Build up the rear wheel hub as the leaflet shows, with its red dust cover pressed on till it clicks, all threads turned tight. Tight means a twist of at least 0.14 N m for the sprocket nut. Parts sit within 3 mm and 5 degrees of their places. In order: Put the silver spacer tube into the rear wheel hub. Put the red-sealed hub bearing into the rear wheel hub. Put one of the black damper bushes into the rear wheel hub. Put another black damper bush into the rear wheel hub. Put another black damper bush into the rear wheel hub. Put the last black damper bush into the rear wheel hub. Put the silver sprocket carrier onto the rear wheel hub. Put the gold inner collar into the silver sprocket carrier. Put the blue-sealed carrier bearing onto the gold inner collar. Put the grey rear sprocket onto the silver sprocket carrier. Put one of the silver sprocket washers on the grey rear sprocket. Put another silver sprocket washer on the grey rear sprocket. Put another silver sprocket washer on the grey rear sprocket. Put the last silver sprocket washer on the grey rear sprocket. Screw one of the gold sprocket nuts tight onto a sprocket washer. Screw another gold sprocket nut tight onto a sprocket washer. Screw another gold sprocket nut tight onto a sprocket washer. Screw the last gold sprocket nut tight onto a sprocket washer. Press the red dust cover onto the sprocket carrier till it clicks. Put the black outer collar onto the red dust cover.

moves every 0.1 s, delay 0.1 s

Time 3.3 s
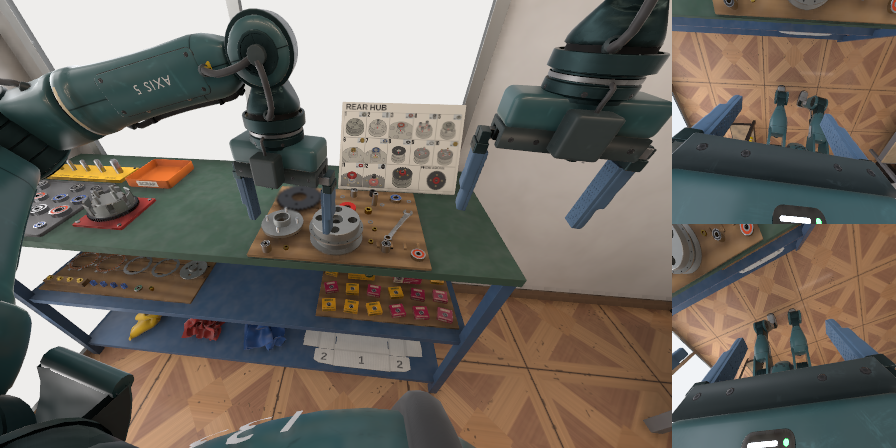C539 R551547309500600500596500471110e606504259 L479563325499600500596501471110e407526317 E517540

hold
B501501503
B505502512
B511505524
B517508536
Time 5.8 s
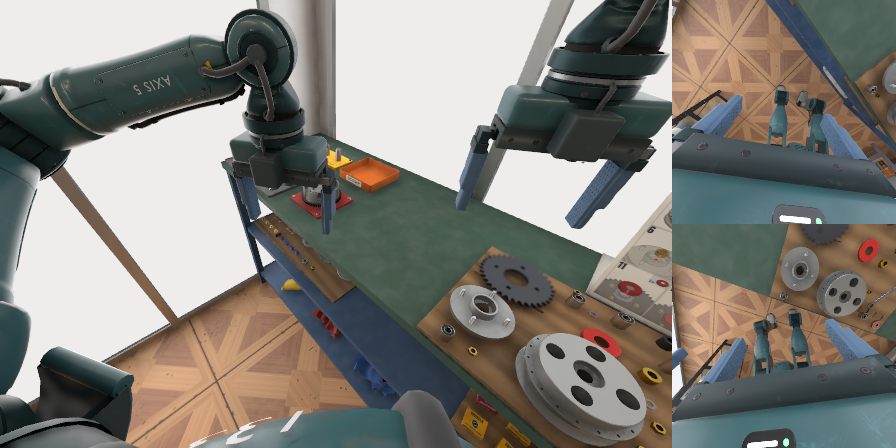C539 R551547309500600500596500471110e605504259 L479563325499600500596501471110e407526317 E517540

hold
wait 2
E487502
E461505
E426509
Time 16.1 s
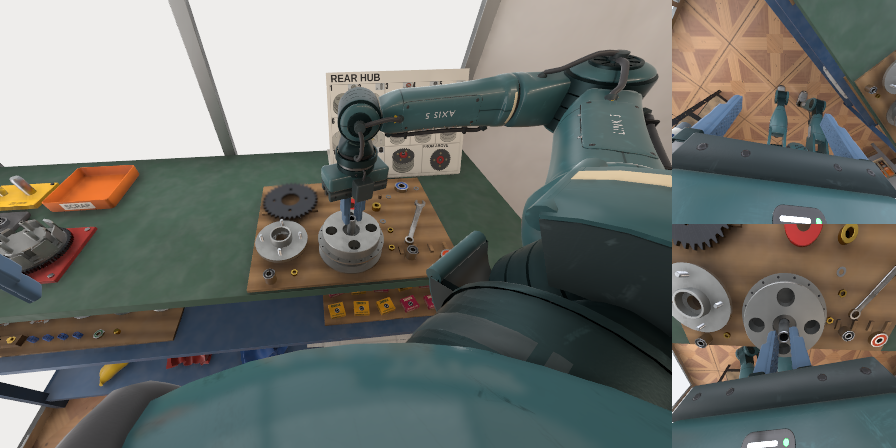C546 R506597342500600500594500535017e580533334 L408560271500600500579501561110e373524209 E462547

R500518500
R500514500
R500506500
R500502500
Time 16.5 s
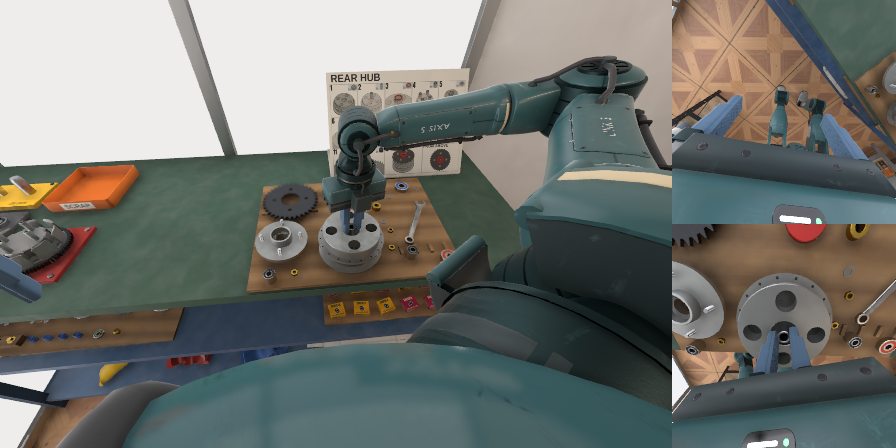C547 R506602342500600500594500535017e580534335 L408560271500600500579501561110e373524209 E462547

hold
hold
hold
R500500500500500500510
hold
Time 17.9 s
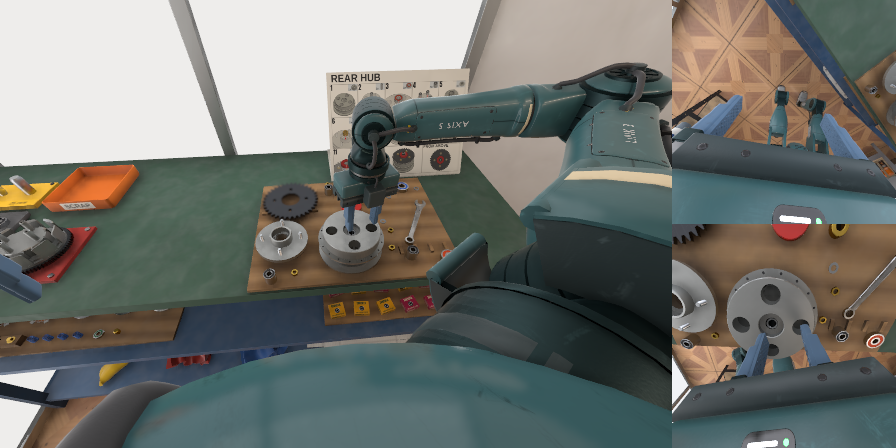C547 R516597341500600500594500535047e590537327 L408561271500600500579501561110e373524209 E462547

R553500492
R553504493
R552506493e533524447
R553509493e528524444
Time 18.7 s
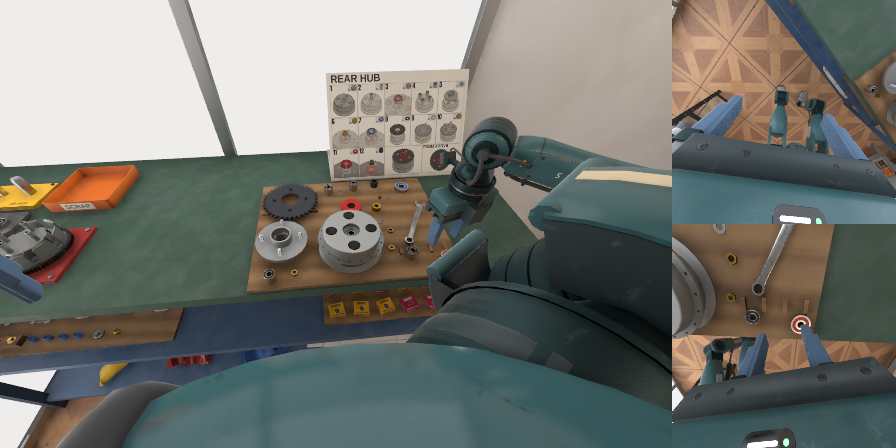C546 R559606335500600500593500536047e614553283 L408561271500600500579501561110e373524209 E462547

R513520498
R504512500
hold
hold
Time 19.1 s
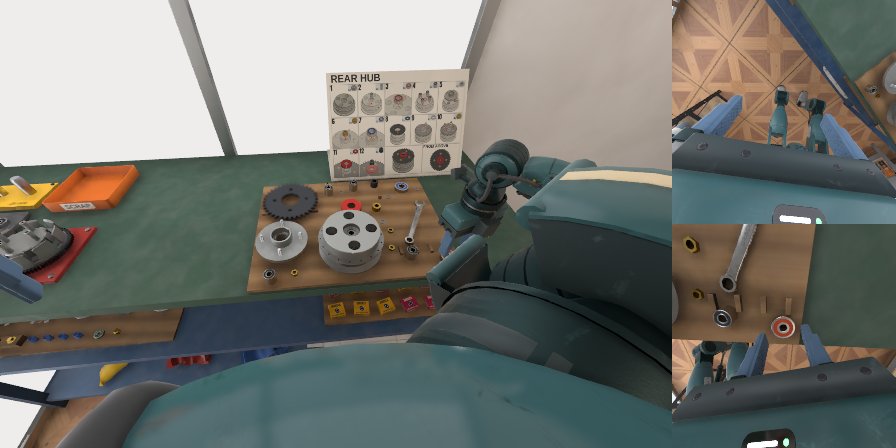C546 R563612334500600500593500536047e615552280 L408561271500600500579501561110e373524209 E462547

hold
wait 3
R499506500e499504501
R499512500
R499515500
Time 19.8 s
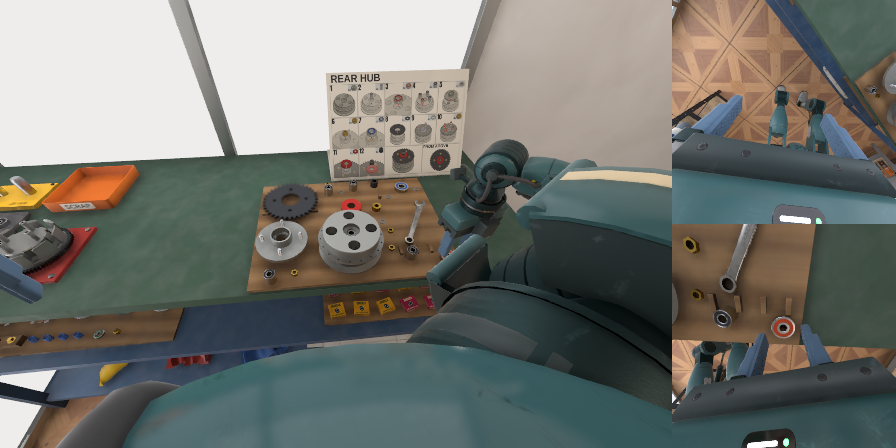C546 R563613334500600500593500536047e615553281 L408561271500600500579501561110e373524209 E462547

R499515500
R500511500
hold
hold
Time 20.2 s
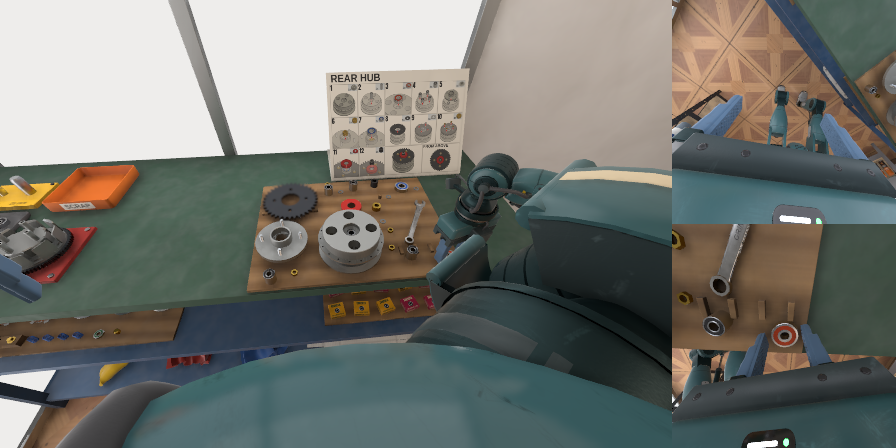C547 R562618334500600500593500536047e615552281 L408561271500600500579501561110e373524209 E462547

R500500500
R500500500500500500460
R500500500500500500460
R500500500500500500460
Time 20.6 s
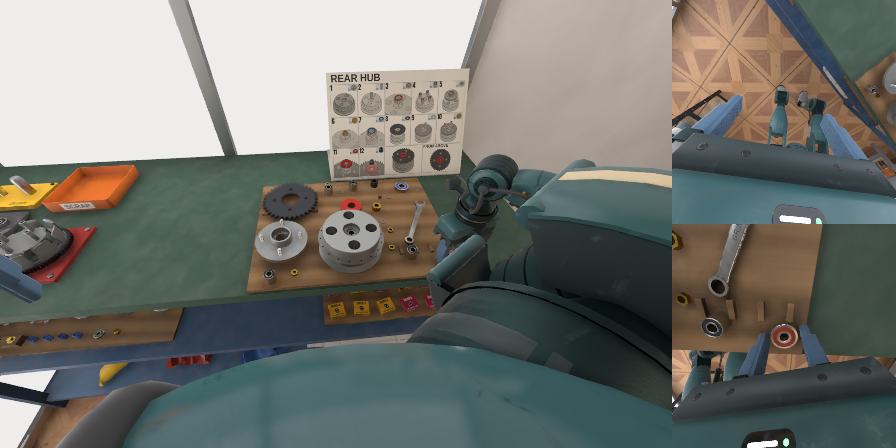C547 R562618334500600500593500536037e615552281 L408561271500600500579501561110e373524209 E462547

R500500500500500500490
R500500500500500500490
R500500500500500500490
R499500500500500500490
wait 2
R500500500
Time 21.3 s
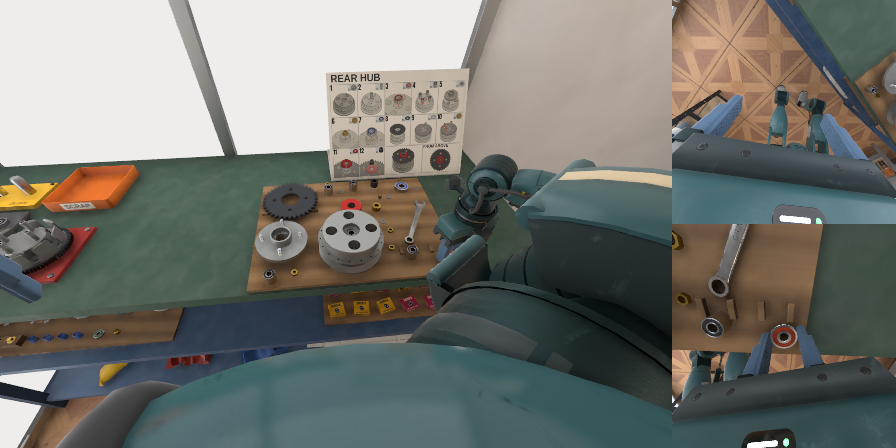C547 R562618334500600500593500536035e615552282 L408561271500600500579501561110e373524209 E462547

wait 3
R499488500e500503498
R494474501e500503501
R481464503e497498517
R467463505e493494535
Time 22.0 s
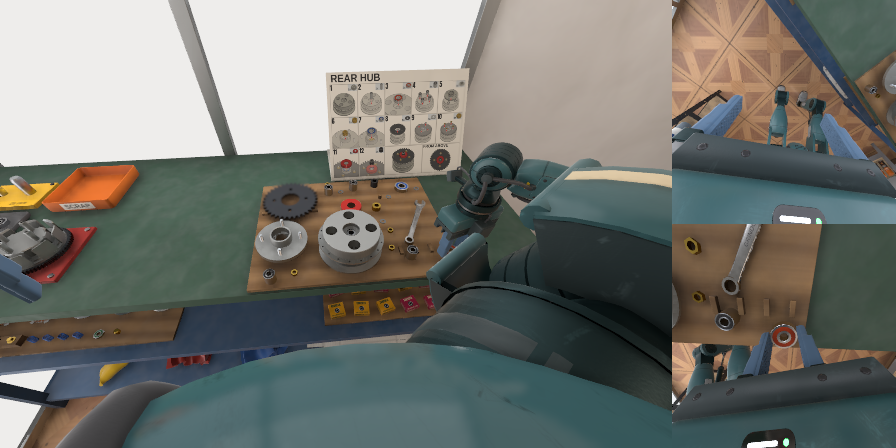C546 R559609335500600500593500536035e614553284 L408560271500600500579501561110e373524209 E462547

R456468506e487490549
R450476507
R446483507
R445489508500501501500
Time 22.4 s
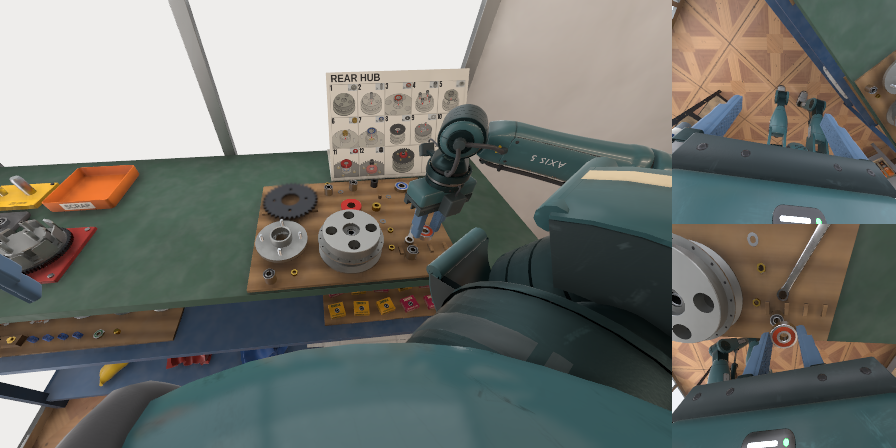C546 R538598338501600500593499536035e606546307 L408560271499600500579501561110e373524209 E462547

R444494508
R445497507
R447501507
R453504507e455479534
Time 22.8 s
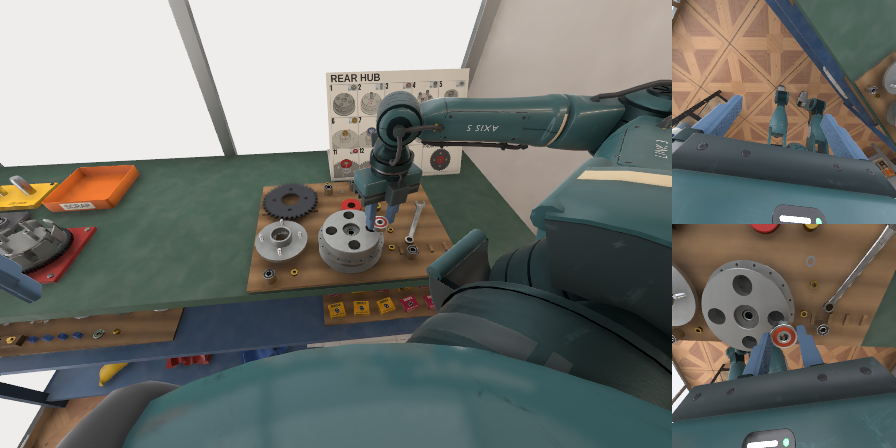C547 R515596341500600500594500535035e589536328 L408560271499600500579501561110e373524209 E462547

R468508505e467488522
R484510503e484495510
R495508501e495500503
R499502501500500500500
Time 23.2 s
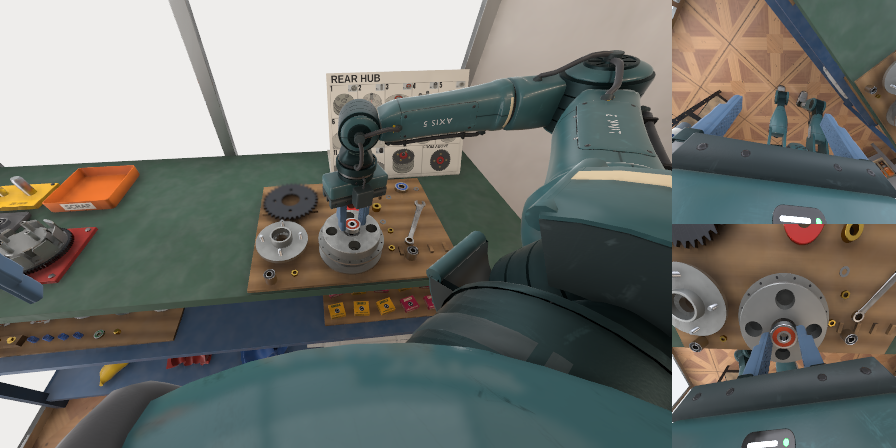C547 R506600343500600500594500535035e580532335 L408561271500600499579501561110e373524209 E462547

hold
hold
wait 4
R501500500
hold
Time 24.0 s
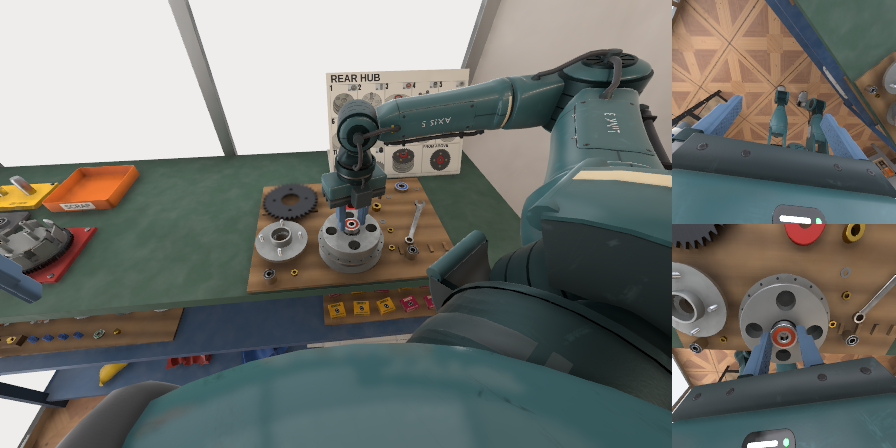C547 R506600343500600500594500535035e580532335 L408561271500600500579501561110e373524209 E462547

hold
hold
R500500499
hold
hold
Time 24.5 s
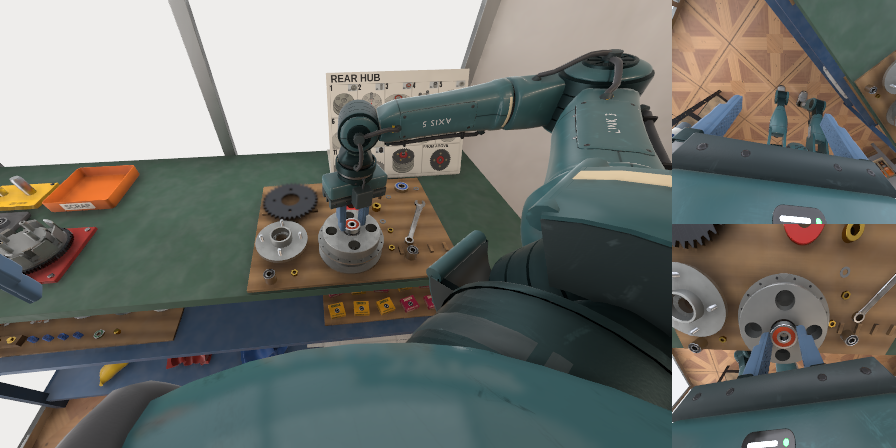C547 R506600342500600500594500535035e580532335 L408561271500600500579501561110e373524209 E462547

hold
R500504500
R500508500
R500507500
R500504500
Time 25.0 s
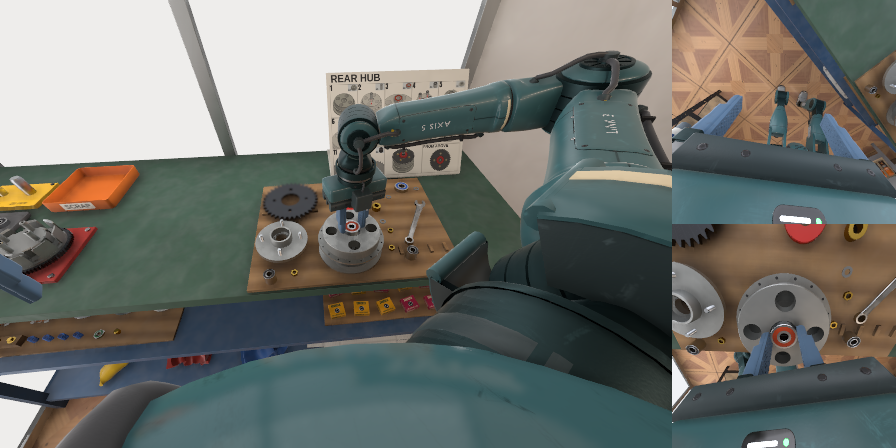C547 R506602342500600500594500535035e579533335 L408561271500600500579501561110e373524209 E462547

hold
hold
hold
R500500500500500500510
hold
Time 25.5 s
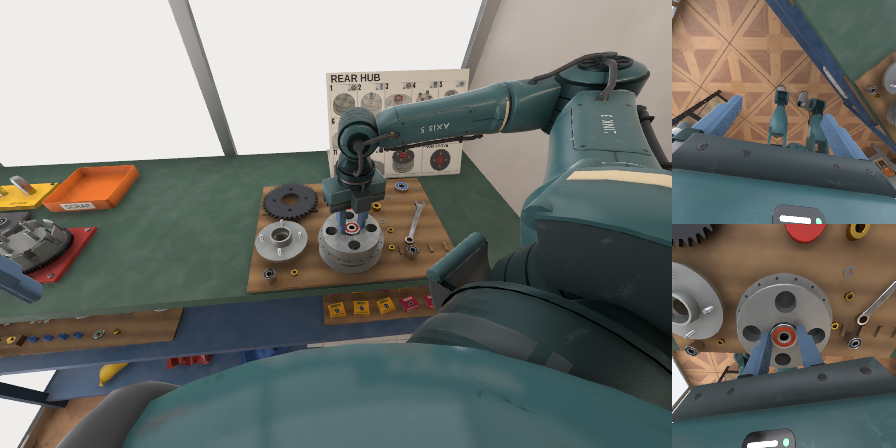C547 R506603342500600500594500535037e579533335 L408561271500600500579501561110e373524209 E462547

hold
hold
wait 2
R504492499500500500490
R510484498
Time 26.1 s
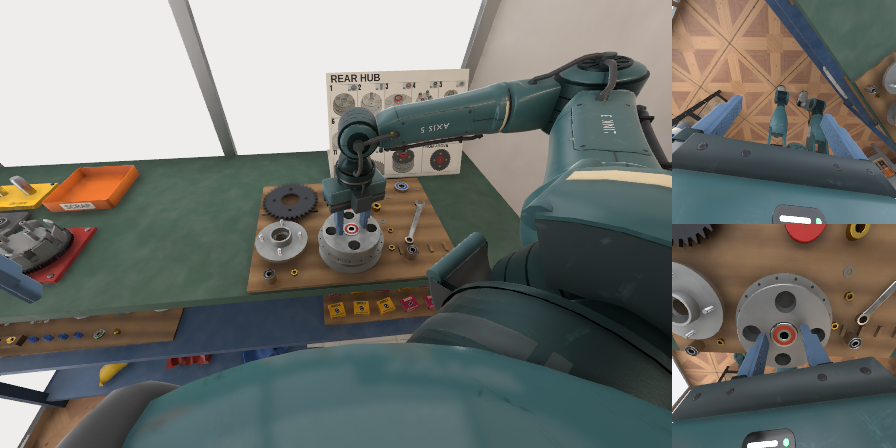C547 R506602342500600500594500535045e580533334 L408561271500600500579501561110e373524209 E462547

R526483495
R542489493
R552497492
R553505491
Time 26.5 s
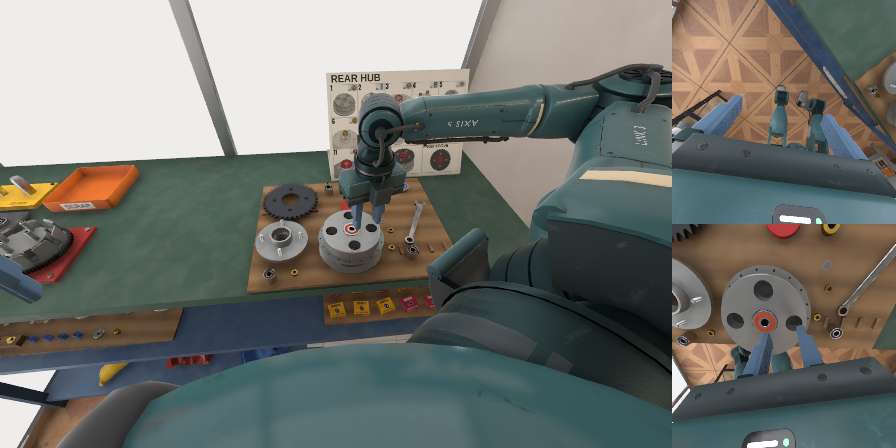C547 R520597340500600500594500535035e595539322 L408561271500600500579501561110e373524209 E462547

R550514491
R545522492
R530525495e518515468
R514523498500499500500
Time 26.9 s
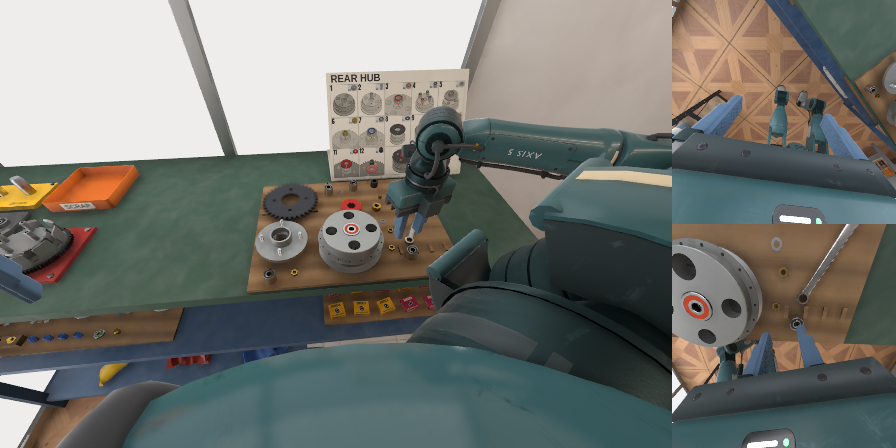C546 R539603336500600500594500535035e608547304 L408561271500600500579501561110e373524209 E462547

R504514500
R501505500
hold
hold
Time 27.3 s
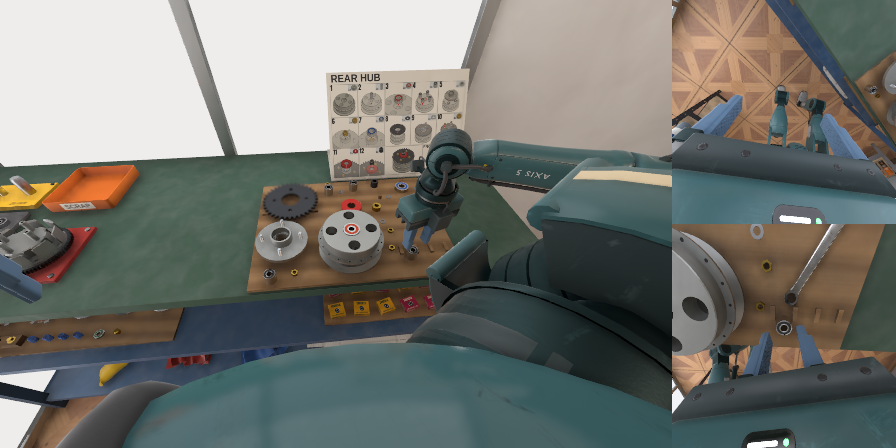C546 R541608336500600500593500536035e608548303 L408561271500600500579501561110e373524209 E462547

hold
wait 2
R500506500
R500512500
R500516500
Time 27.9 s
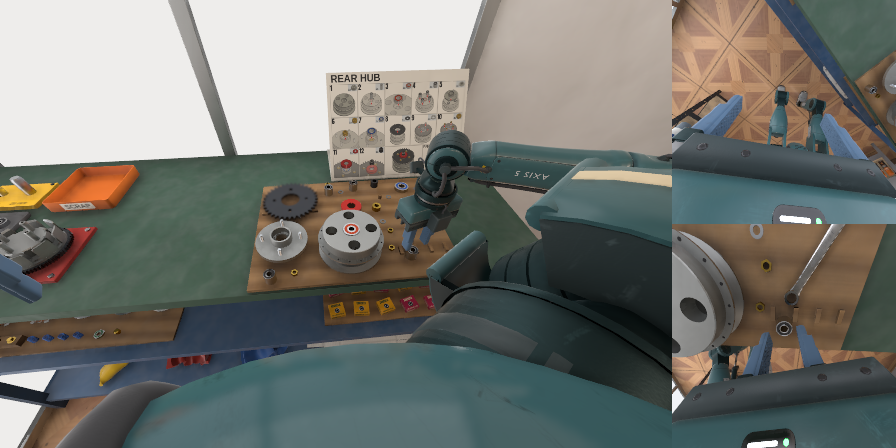C546 R541611336500600500593500536035e608547303 L408561271500600500579501561110e373524209 E462547

R500515500
R500510500
R500505500
hold
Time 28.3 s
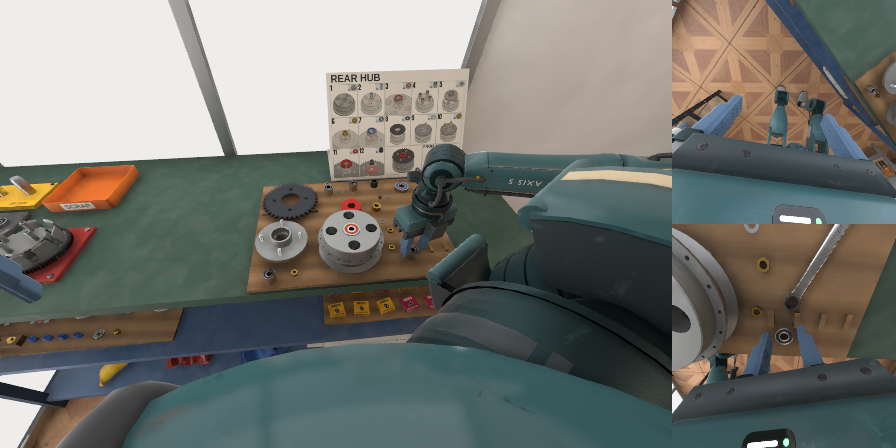C547 R541615336500600500593500536035e608547304 L408561271500600500579501561110e373524209 E462547

R500500500
R500500500500500500465
hold
R500500500
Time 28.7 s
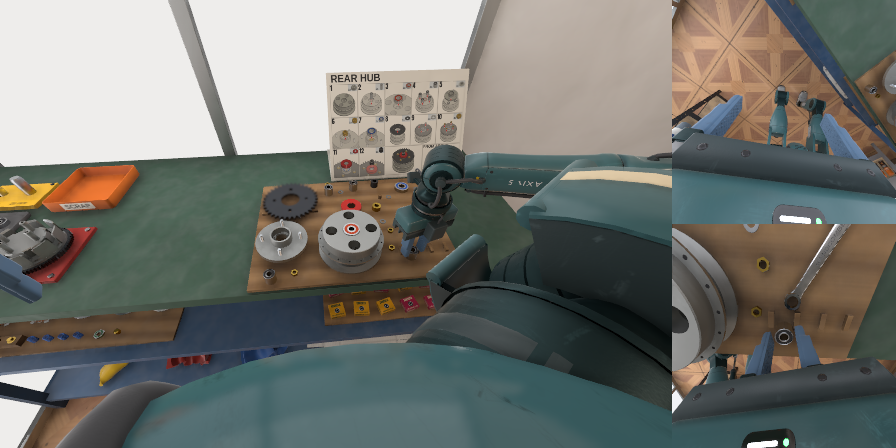C547 R541615336500600500593500536025e608546304 L408561271500600500579501561110e373524209 E462547

hold
hold
hold
R499488500
R497475501
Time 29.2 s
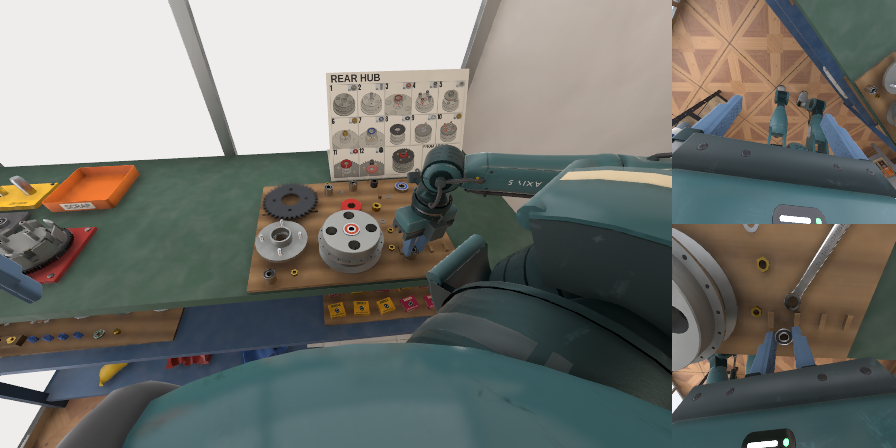C547 R541613336500600500593500536023e608547304 L408561271500600500579501561110e373524209 E462547

R489463503
R480457506
R469460510500501499500
R461471512
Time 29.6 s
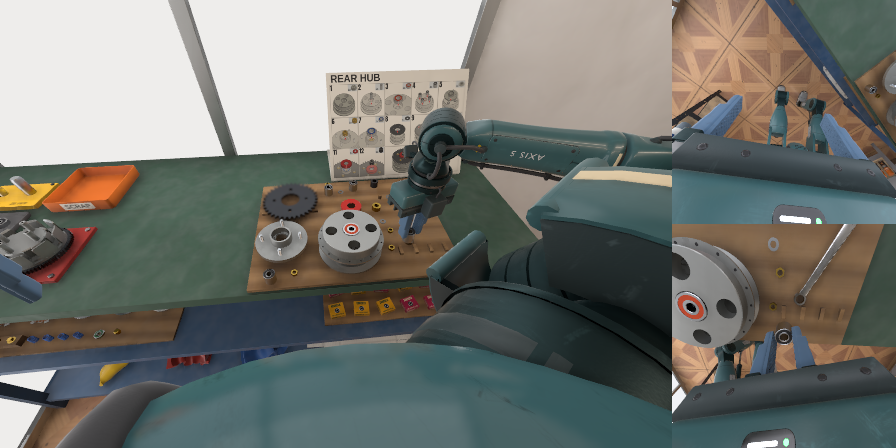C546 R533597339500600500594500535023e603543312 L408561271500600500579501561110e373524209 E462547

R456485512
R459498511
R474508507
R490512503
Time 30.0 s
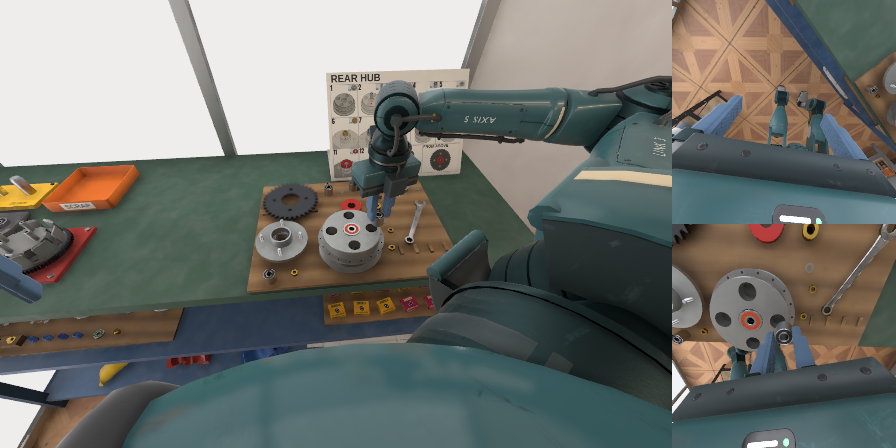C547 R518595343501600500594499535023e591536327 L408561271500600500579501561110e373524209 E462547

R499508501
hold
hold
hold
hold
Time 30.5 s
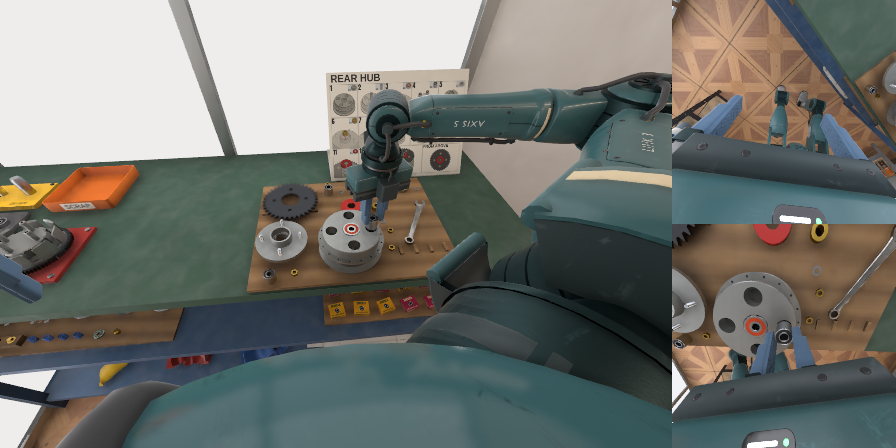C547 R517597343500600500594500535023e590537327 L408561271500600500579501561110e373524209 E462547

hold
R500500500
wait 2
R500504500
R500508500
R500512500e499499500
R500513500e498498501
R500509500
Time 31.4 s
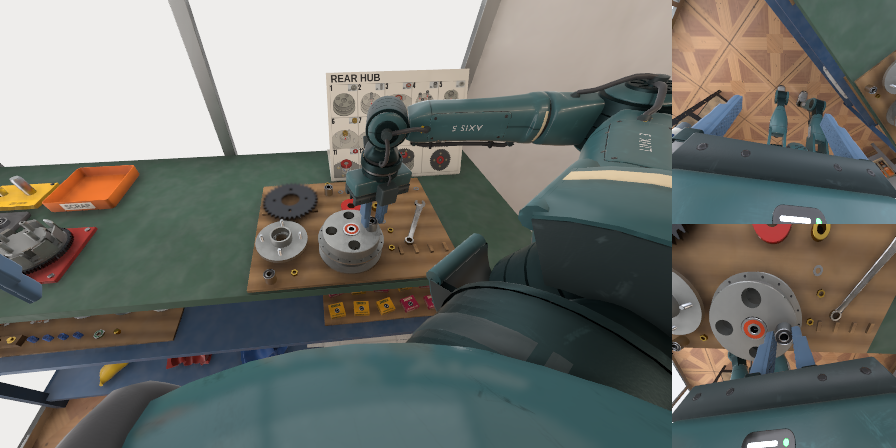C547 R517600343500600500594500535023e590536327 L408561271500600500579501561110e373524209 E462547

R500504500
hold
hold
hold
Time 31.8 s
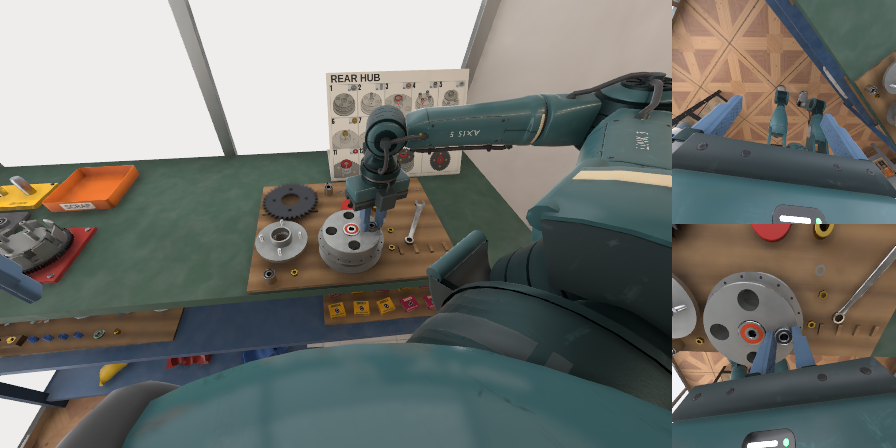C547 R517602343500600500594500535023e590537328 L408561271500600500579501561110e373524209 E462547

R500500500500500500510
hold
hold
hold
hold
